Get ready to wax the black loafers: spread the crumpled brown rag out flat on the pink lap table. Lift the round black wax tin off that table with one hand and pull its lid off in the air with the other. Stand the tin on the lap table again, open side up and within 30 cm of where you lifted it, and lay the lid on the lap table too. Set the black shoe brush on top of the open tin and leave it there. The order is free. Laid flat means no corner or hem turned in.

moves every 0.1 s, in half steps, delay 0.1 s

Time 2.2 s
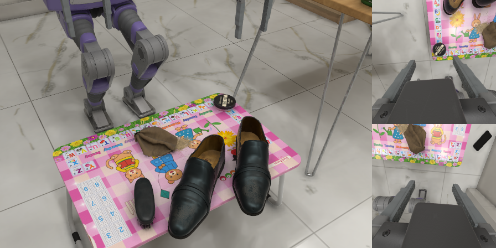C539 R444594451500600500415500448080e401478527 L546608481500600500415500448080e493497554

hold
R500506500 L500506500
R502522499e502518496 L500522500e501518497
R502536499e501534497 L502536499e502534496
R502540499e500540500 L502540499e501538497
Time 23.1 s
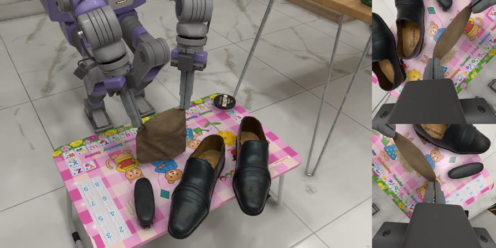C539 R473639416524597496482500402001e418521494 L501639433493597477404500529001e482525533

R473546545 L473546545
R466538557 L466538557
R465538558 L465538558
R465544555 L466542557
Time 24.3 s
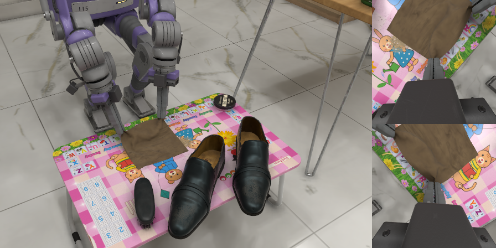C539 R455667444524597495482500402001e418526492 L484667461493597477404500528001e479528531

R482536530 L483536529
R488522518 L488522518
hold
hold
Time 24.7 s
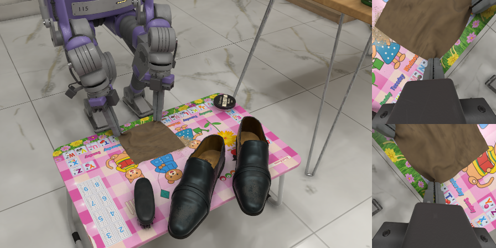C539 R452674450524597496482500402001e419530489 L480674467493597477404500528001e479532529

hold
R500500500500500500540 L500500500500500500540
R500500500500500500540 L500500500500500500540
R500500500500500500540 L500500500500500500540
R502500499500500500540 L500500500500500500540
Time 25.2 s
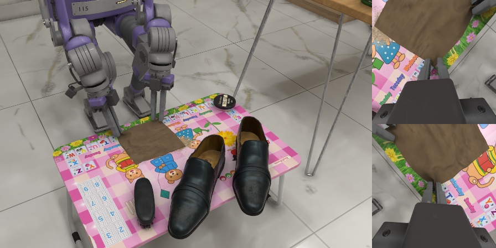C539 R452674450524597496482500402013e419530490 L480674467493597477404500528021e479532529

R500500500500500500540 L501500502500500500540
R500500500500500500538 L500500500500500500530
hold
L500500500
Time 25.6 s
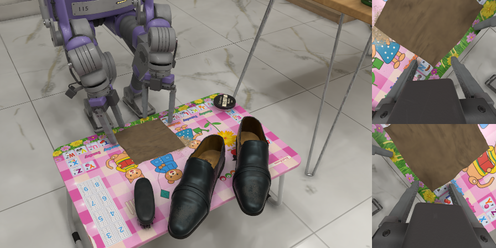C539 R452674450524597496482500402063e419530490 L480674467493597477404500528072e479532529

hold
hold
R496490501 L502490503
R488472501 L505472511
R481448501500502500500 L516450520
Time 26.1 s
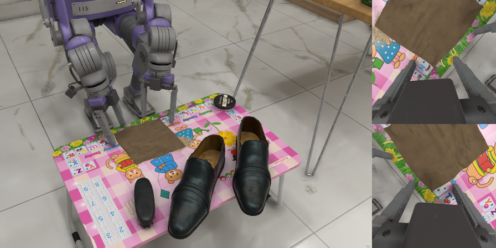C539 R452673450524597496482500402080e419529490 L480673467493597477404500528080e479531529

R476428497502504499500 L533430531
R491434504510518493500 L554428536503494501500
R522458519524540486500 L573440539507480500500
R550478526532554483500 L588454539512472499500
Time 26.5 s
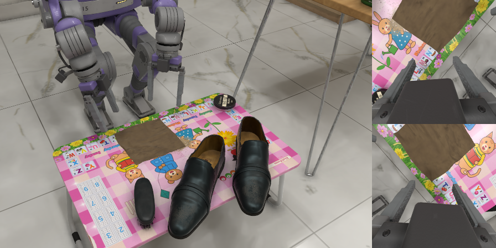C539 R448660450526597497476504403080e414518494 L487660474493597478404500527080e481518537

R563486532534558482500 L593462540514470500500
R570488534534560479500 L593464540514470500500
R570488534534558479500 L593462540512470499500
R569490533534558479500 L593462540512470499500
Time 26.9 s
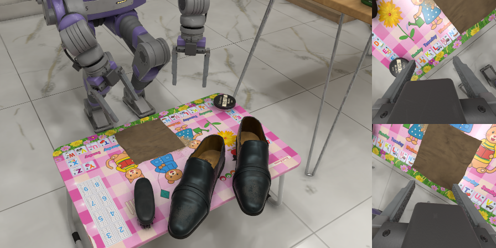C539 R461656457540591507440532426080e416517495 L507650483497599486400498505080e487511545

R569492533534558479500 L593464540514470500500
R568494531535558481500 L595464539513470498500
R568496531535558481500 L593462540513470498500
R566500530536556482500 L570472532510478500500
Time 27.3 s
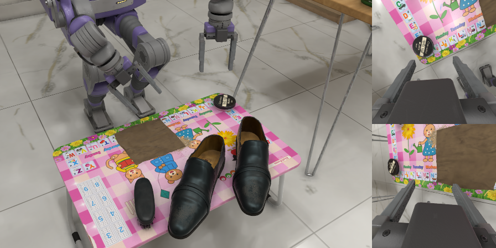C539 R476654464557582508423556469080e419520496 L528642492500600496402499481080e491507551

R565504531543550485500 L532488515504490499500
R562508533551546486500 L507498503
R562512533555542489500
R563514535558540489500
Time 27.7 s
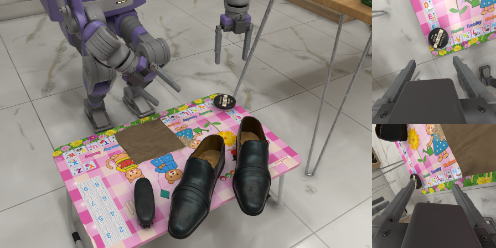C539 R490655471568572509428566520080e425526496 L537638496500600500404500471080e494506553

R562516533558540489500
R560518531555540489500
R562520530555540489500
R562522530558540489500
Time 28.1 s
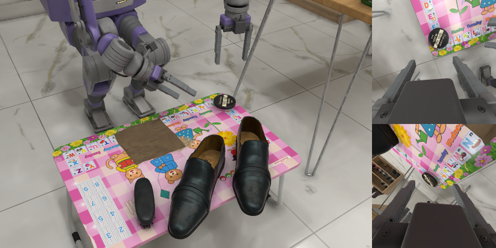C539 R504659479578561515446552566080e432536495 L537638496500600500404500471080e493506553

R562522530558540489500
R561522528555540489500
R561522528555540489500
R546516522543532492500
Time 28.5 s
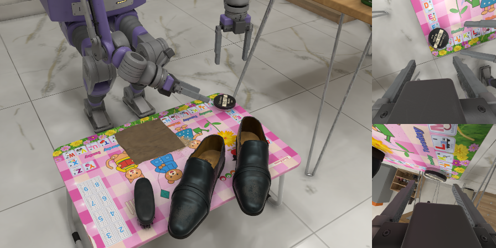C539 R518664485587548514474519595080e439549497 L537638496500600500404500471080e493506553

R521508510521516495500
hold
hold
hold
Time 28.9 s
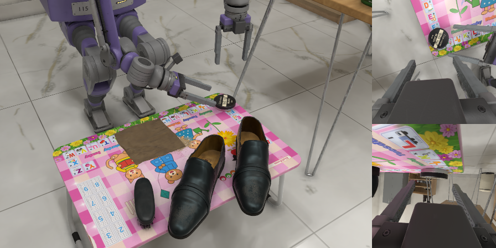C539 R524666488590542510489500599080e443555499 L537638496500600500404500471080e493506553

R520522501
R540542502
R540534502
R533516502
